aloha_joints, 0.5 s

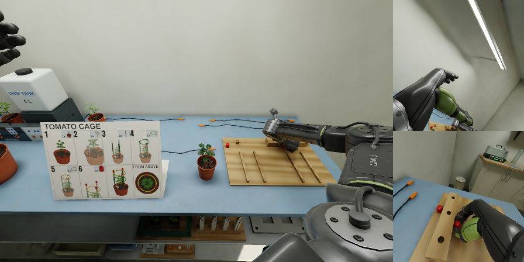R joints 59 78 -88 76 44 -79 152, 368 -708 855, 26 -31 -91, -64 -77 8, 15, tips 15 34 125, 20 65 126, 3 63 127, -10 40 66, -22 39 60. L joints 53 17 2 116 92 -66 66, 401 74 1380, -33 -94 7, -90 29 -34, 96, tips 15 12 123, 21 -106 124, 4 -106 125, -13 -107 122, -28 -104 102. Torso joints 445. Base. Head -30 40. Camera 96 -45 1424, 66 -38 -64, -50 -87 0
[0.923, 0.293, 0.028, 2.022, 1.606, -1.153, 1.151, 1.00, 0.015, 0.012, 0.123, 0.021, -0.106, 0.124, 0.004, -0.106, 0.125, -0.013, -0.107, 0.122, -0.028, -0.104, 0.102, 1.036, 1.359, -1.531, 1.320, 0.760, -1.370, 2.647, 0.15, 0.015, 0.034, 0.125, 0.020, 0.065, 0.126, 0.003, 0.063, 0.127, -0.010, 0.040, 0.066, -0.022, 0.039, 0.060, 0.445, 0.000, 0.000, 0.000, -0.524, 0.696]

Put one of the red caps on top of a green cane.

[0.923, 0.294, 0.029, 2.023, 1.607, -1.154, 1.151, 1.00, 0.015, 0.012, 0.123, 0.021, -0.106, 0.124, 0.004, -0.106, 0.125, -0.013, -0.107, 0.122, -0.028, -0.104, 0.102, 1.115, 1.478, -1.456, 1.573, 0.713, -1.465, 2.524, 0.00, 0.014, 0.034, 0.125, 0.019, 0.062, 0.126, 0.003, 0.060, 0.127, -0.010, 0.040, 0.066, -0.021, 0.039, 0.059, 0.445, 0.000, 0.000, 0.000, -0.523, 0.696]
